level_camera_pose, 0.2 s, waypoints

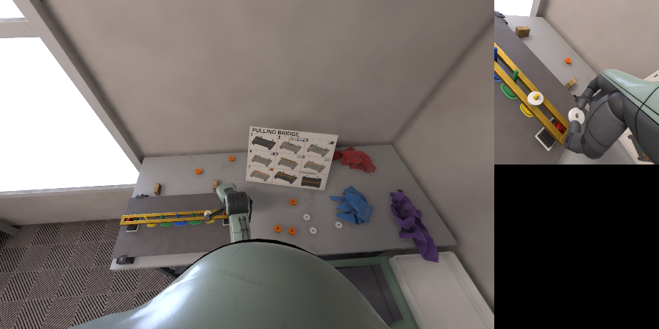R -88 802 388, 1 100 -2, -33 2 94, 13, tips 23 33 129, 24 78 130, 8 54 78, -13 50 69. Base. Head 10 53. Camera 948, 0 80 61, 100 0 0
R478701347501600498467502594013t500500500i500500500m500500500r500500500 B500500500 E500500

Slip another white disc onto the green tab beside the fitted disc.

R456692344500600499482501598000t500502499i501496499r500499501 E499500
